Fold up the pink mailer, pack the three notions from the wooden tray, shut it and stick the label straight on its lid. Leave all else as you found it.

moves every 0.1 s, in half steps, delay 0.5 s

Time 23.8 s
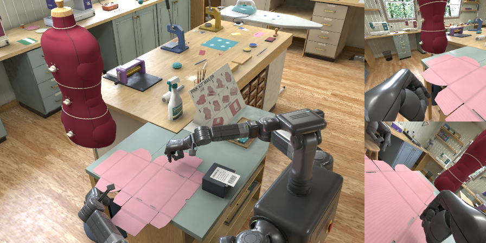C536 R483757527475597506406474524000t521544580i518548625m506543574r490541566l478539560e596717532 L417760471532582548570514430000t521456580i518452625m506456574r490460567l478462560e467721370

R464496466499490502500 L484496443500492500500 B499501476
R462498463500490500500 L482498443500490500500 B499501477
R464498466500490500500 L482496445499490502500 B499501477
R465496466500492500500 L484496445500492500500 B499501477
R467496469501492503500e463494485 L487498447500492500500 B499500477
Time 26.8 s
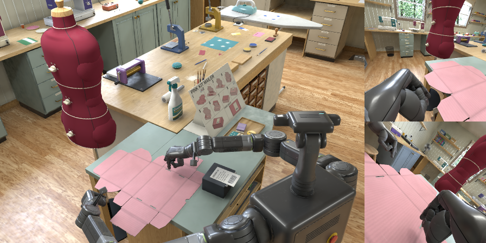C536 R481762513466594510410465525000t521544580i518548625m506543574r490541566l478539560e599725511 L410764476538564566581511443000t521456580i518452625m506456574r490460567l478462560e460721371

R504536499 L518524551
R504528501 L522508551
R506528500 L522498544
L517490536
R501526503i500498499 L508466524503498499500
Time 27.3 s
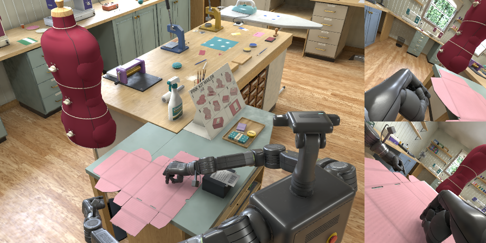C536 R480770501458590512414456525000t521544580i518548625m506543574r490541566l478539560e599737506 L406776487535537586593500462000t521456580i518452625m506456574r490460567l478462560e466741383

Ri500497499 L504440512503500499500i499500500
L502414505503508499500
Ri500498500 L502402501500516500500
Ri500496499 L513402492497526503500
L528404482492534504500e479442482
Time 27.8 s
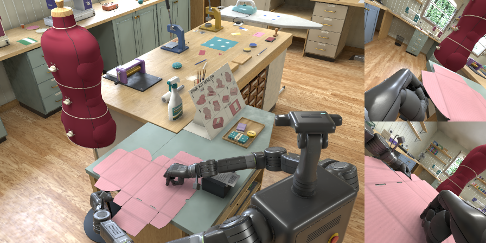C536 R480770501456589512414454524000t521544580i517550625m506543574r490541566l478539560e600738506 L411774497535537586593500463000t521456580i518452624m506456574r490460567l478462560e466742389

Ri501495498 L544416473489536507500e482442472
Ri501494498 L556424467488534510500
Ri501494498 L565442462485530512500t501499500
Ri501493498 L570458459485524512500i500503499
L576472459488518510500i501505498
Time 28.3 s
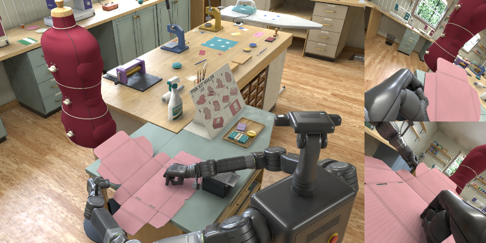C536 R480770501456589512414454524000t521544580i517551625m506543574r490541566l478539560e600738506 L414751495549539578585500447000t521456580i517450625m506456574r490460567l478462560e461728384

Ri501492497 L581482459490514509500i501506498
Ri501493498 L583496460493514508500t501498499i501510497
Ri501493497 L581510463494512506500i502513496
L579522471492512505500
Ri501492497 L573530475492512505500t501497498i502513496
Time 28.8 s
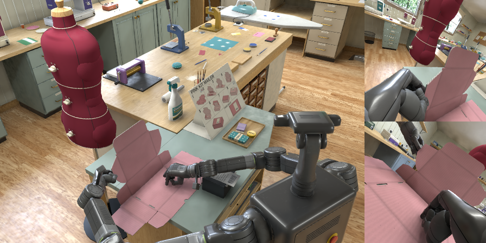C536 R480770501456589512414454525000t521544580i517550625m506543574r490541566l478539560e600738506 L431738483561553559570500429000t521457581i516445626m506456574r490460567l478462560e459716370

Ri501491497 L556536474494510506500t499500500i501506498
L543534475t499501500
L530528481i500503499
Ri502489496 L519518490
Ri502488496 L510510497498502499500i500502499
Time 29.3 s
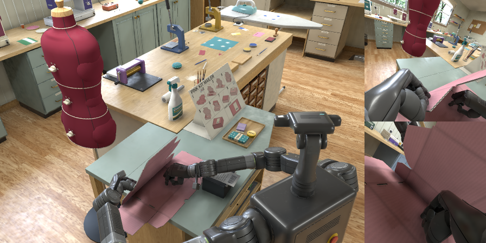C536 R480770501456589512415454525000t521544580i517552626m506543574r490541566l478539560e600738506 L451741472562561550562500422000t522455580i518455624m506456574r490460567l478462560e462709356

Ri502487495 L499502504
Ri502486495r501500500 L469480514501496498500i500502499
L436458524504488495500i500502499
Ri502488495 L412456526508482495500i500498501
Ri502489496 L400470523510476497500i499498501
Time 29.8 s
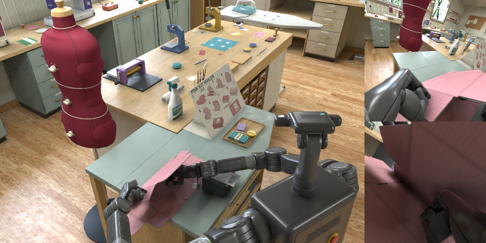C536 R480770501456589513415454525000t521544580i517552626m506543574r490540566l478539560e600739506 L458746467562562548561500421000t521456580i517454624m506456574r490460567l478462560e464707351

Ri502488495r499500500 L398492512506476500500
L398512499505478504500
L416536487502478505500i500499500
Ri503486495 L433558478502478505500e500504500
L457574482502478505500e501508498
